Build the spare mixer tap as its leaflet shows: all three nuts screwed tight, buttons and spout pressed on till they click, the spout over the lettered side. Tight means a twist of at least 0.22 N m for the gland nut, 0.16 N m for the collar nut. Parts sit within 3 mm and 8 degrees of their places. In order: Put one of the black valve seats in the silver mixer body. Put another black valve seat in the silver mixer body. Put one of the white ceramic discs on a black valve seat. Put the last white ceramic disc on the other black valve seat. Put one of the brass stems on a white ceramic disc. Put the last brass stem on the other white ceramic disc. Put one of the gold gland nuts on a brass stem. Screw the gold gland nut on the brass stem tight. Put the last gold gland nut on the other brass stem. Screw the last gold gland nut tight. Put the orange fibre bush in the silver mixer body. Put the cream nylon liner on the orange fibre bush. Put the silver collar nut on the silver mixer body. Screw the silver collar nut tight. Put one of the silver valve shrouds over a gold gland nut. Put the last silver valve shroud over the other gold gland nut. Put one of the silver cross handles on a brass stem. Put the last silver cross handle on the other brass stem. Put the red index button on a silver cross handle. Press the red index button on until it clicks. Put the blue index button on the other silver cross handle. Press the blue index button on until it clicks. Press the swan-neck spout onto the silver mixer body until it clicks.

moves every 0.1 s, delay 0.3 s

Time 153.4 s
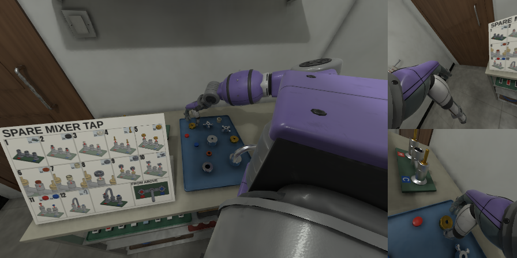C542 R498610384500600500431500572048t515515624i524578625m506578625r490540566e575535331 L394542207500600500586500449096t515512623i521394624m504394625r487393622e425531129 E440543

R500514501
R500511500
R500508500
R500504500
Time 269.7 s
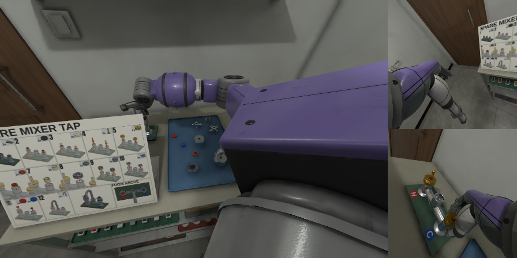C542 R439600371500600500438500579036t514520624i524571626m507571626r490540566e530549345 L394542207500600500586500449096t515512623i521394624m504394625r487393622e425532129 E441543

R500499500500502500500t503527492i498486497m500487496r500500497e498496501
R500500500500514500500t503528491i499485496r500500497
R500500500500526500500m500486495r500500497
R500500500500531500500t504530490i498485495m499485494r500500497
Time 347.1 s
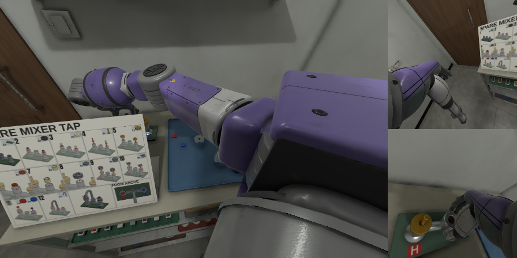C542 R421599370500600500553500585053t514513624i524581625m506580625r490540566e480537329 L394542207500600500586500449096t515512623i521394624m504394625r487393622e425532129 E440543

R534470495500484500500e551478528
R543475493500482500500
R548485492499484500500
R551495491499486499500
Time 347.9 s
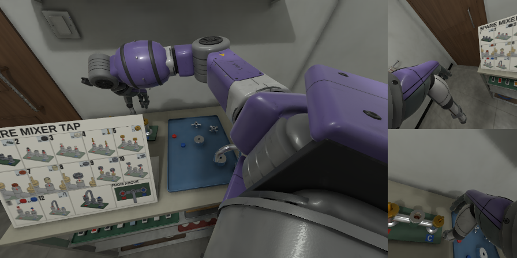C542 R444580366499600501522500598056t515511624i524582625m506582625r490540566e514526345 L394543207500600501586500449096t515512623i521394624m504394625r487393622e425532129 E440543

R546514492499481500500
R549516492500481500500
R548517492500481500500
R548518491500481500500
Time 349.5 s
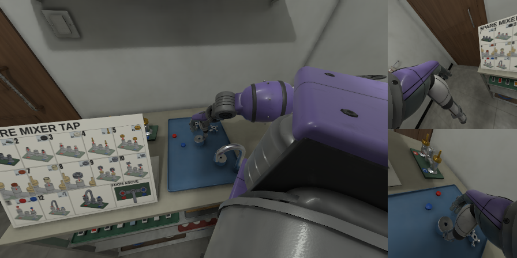C542 R506606356500600500437500578056t515511624i524582625m506582625r490540566e591538315 L394542207500600500586500449096t515512623i521394624m504394625r487393622e425532129 E440543

hold
hold
R500507500500499500500
R500513501
R501516501
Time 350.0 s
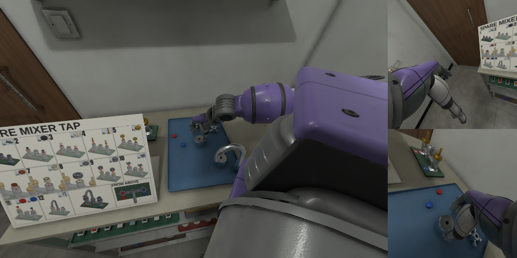C542 R506607356500600500438500578056t515511624i524582625m506582625r490540566e591538315 L394542207500600500586500449096t515512623i521394624m504394625r487393622e425532129 E440543

R500514500
R500511500
R500507500
R500504500
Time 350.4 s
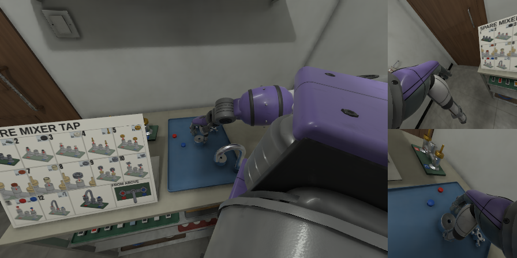C542 R506612356500600500437500578056t515511624i524582625m506582625r490540566e590539316 L394542207500600500586500449096t515512623i521394624m504394625r487393622e425532129 E440543

hold
hold
Rt500503500i500497500m500498500
Rt500506500i500495500m500495500
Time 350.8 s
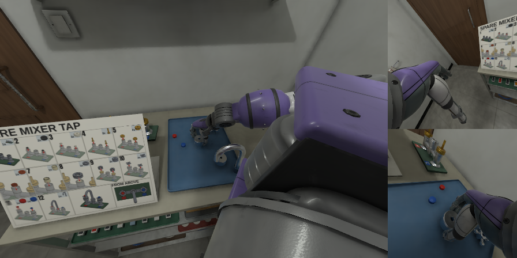C542 R506615356500600500437500578056t515511624i524582625m506582625r490540566e589539317 L394542207500600500586500449096t515512623i521394624m504394625r487393622e425532129 E440543

Ri500495500
Rt500504500i500495500m500495500
Rt500504500i500495500m500496500
Ri500495500m500496500
Rt499500500i500499500m501500500
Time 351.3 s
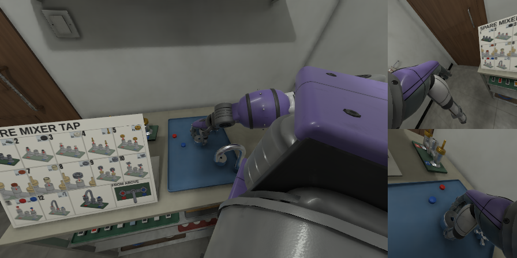C542 R506615356500600500437500578047t515516624i524578625m506578625r490540566e589539317 L394542207500600500586500449096t515512623i521394624m504394625r487393622e425532129 E440543

Rt500505500i499499500m500499500r500500499
Rt501510499i499497499m500497499r500500497
Rt501512498i499495499m499495499
Rr500500497
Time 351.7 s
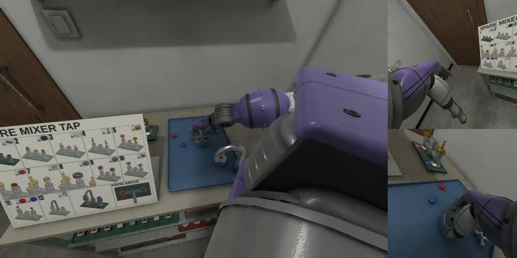C542 R506615356500600500437500578043t515516624i524575626m506575625r490540566e589539317 L394542207500600500586500449096t515512623i521394624m504394625r487393622e425532129 E440543

Rt501511498i500493499m500493499r500500497
hold
Rr500501497
hold
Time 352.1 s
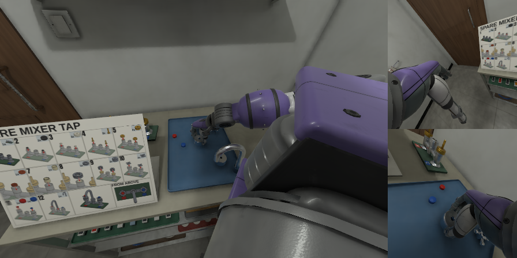C542 R506615356500600500437500578041t515519624i523575625m506575625r490540563e589539317 L394542207500600500586500449096t515512623i521394624m504394625r487393622e425532129 E440543

hold
R500496500r500501497
R499490500
R493479501e500498500
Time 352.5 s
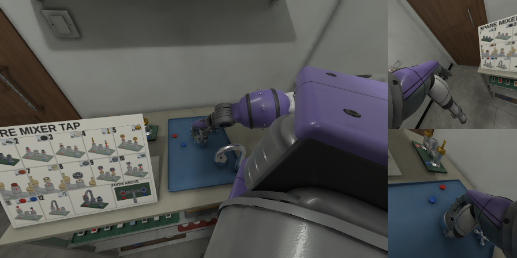C542 R506615356500600500437500578041t516518624i524574625m506575625r490541559e589539317 L394542207500600500586500449096t515512623i521394624m504394625r487393622e425532129 E440543

R484470502e494500506
R471465504e484499517
R460464506500499500500e475497529
R453466506499498500500e466495534
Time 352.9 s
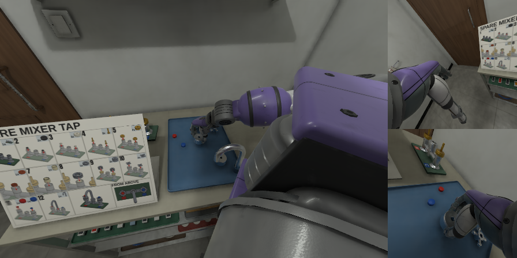C542 R504609356500600500437500578041t516518624i524574625m506575625r490542556e589539318 L394542207500600500586500449096t515512623i521394624m504394625r487393622e425532129 E440543

R451468506
R450469506500498500500
R449471507
R448474507
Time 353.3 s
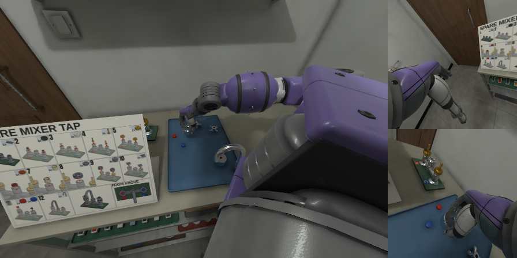C542 R491597358500600500436500577041t516518624i524574625m506575625r490542556e581537326 L394542207500600500586500449096t515512623i521394624m504394625r487393622e425532129 E440543

R446475507501499500500
R447479506
R445481507500498500500e446484515
R445486507e446484510
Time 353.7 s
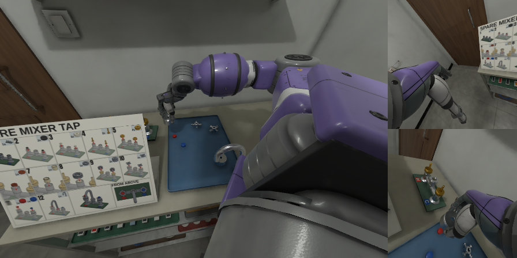C542 R470585361500600499435500576041t516518624i524574625m506575625r490542556e562533339 L394542207500600500586500449096t515512623i521394624m504394625r487393622e425532129 E440543

R444488508501499501500e446487506
R443494507501499501500e444491502
R443497507e444493498
R442499507500498501500e442496494
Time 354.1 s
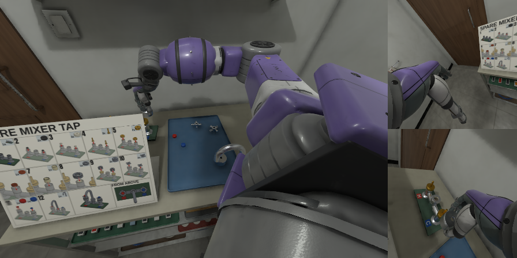C542 R447577364501600499433501574041t516518624i524574625m506575625r490542556e539527345 L394542207500600500586500449096t515512623i521394624m504394625r487393622e425532129 E440543

R443504508e442501490
R445508508501498500500e444503485
R451514506
R468516504
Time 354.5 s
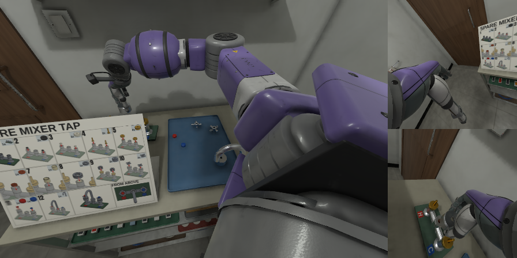C542 R421575367500600499431501573041t516518624i524574625m506575625r490542556e510524343 L394542207500600500586500449096t515512623i521394624m504394625r487393622e425532129 E440543

R486521503501500501500
R497513503
hold
R500502500
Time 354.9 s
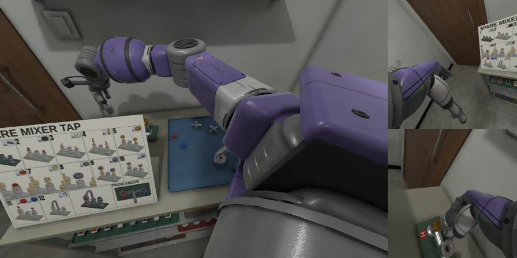C542 R403581369501600499430501572041t516518624i524574625m506575625r490542556e495528338 L394543207500600500586500449096t515512623i521394624m504394625r487393622e425532129 E441543

hold
hold
hold
R501502501
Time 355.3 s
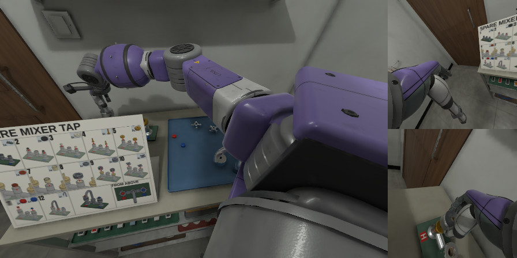C542 R403583369500600500430500572041t516518624i524574625m506575625r490542556e494529338 L394543207500600500586500449096t515512623i521394624m504394625r487393622e425532129 E440543

R501504501
R501507501
R500508500
R500511500
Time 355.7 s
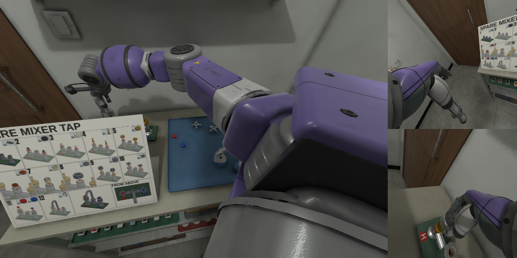C542 R403584369500600500430500572041t516518624i524574625m506575625r490542556e494529338 L394543207500600500586500449096t515512623i521394624m504394625r487393622e425532129 E440543

R500515500
R500519500
R500520500
R500519500
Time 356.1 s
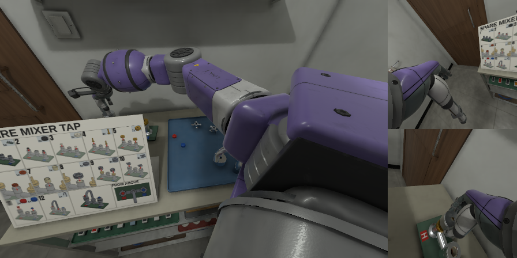C542 R403589369500600500430500572041t516518624i524574625m506575625r490542556e494532338 L394543207500600500586500449096t515512623i521394624m504394625r487393622e425532129 E440543

R500518500
R500513500
R500508500t500509499i499496500m500495499r500501500
Rt500503500i500499500m500498500r500501500
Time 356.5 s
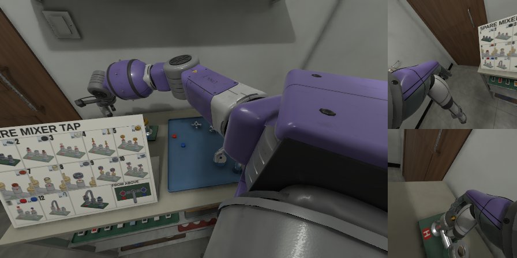C542 R403596369500600500430500572041t516518624i524574625m506575625r490542556e494535338 L394543207500600500586500449096t515512623i521394624m504394625r487393622e425532129 E440543

Rt500499500i500501500m500501500r500499500
Rt500499500i500501500m500501500r500499500
Rt500498500i500502500m500502500
Rt500498500i500502500m500502500
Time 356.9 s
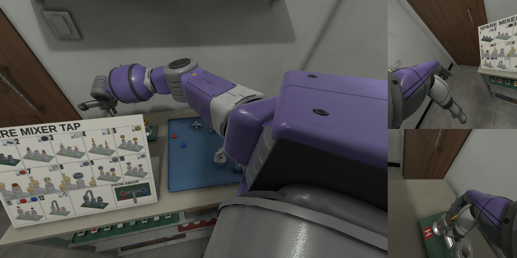C542 R403599369500600500430500572043t516517624i524575626m506575626r490543556e493537338 L394543207500600500586500449096t515512623i521394624m504394625r487393622e425532129 E440543

Rt500496500i500505500m500505500r500500502
Rt500497500r500499505
Rr500499505
Rr500499506
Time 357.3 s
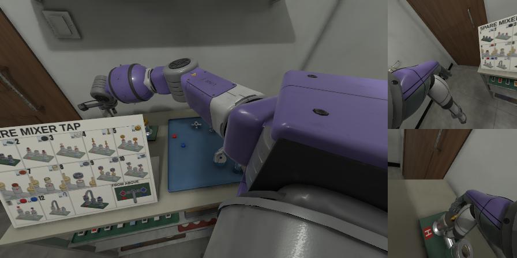C542 R403599369500600500430500572047t516515624i524577626m506578626r490542556e493537338 L394543207500600500586500449096t515512623i521394624m504394625r487393622e425532129 E440543

Rr500499505
R500499500
R500498500r500500502
hold
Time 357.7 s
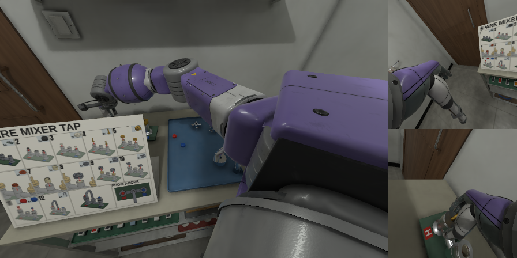C542 R403599369500600500430500572053t516513624i524581626m506581626r490541563e493536338 L394543207500600500586500449096t515512623i521394624m504394625r487393622e425532129 E440543

R500498500
hold
hold
hold
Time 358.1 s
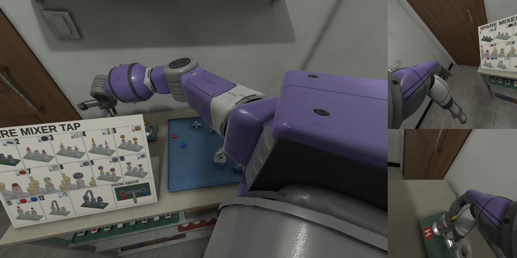C542 R403599369500600500430500572054t516513624i524581626m506581626r490540566e493536338 L394543207500600500586500449096t515512623i521394624m504394625r487393622e425532129 E440543

R500486500e500491502
R501472499t499499500i500502500m500501500e504483503
R510462496500498500500e517478507
R523464493500496500500
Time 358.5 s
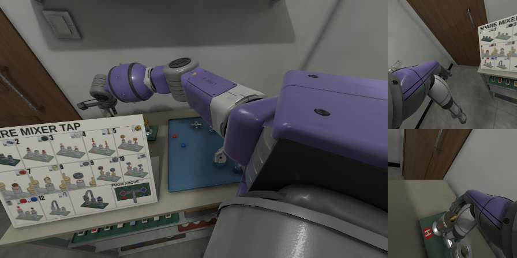C542 R403598369500600500430500572054t516513624i524581626m506581626r490540566e493536338 L394543207500600500586500449096t515512623i521394624m504394625r487393622e425532129 E440542

R538476489499492500500t500499500
R548491486499489499500
R554499484499486499500
R555502482499485500500
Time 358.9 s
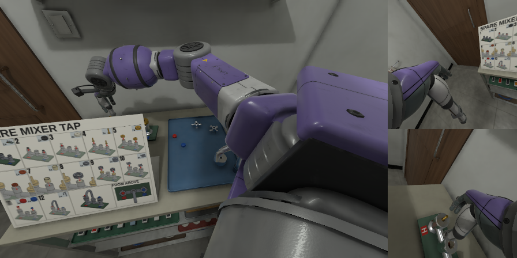C542 R409583367499600501428499569056t515512624i524582626m506582626r490540566e500528341 L394542207500600500586500449096t515512623i521394624m504394625r487393622e425532129 E440542

R555504482499485500500
R556505482499486499500e560504498
R556505482499487499500
R556506482499488499500
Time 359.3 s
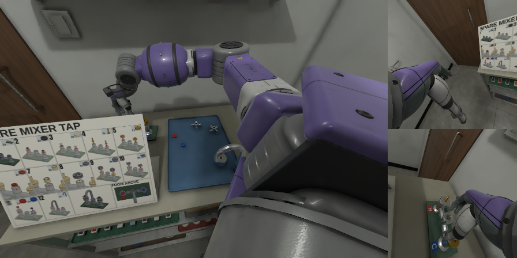C542 R431583360499600500416499554056t515511624i524583626m506582626r490540566e524528346 L394542207500600501586500449096t515512623i521394624m504394625r487393622e425532129 E441543

R556507482499488499500
R556506482499488500500
R555506483500488500500
R556506483500488499500e554511469
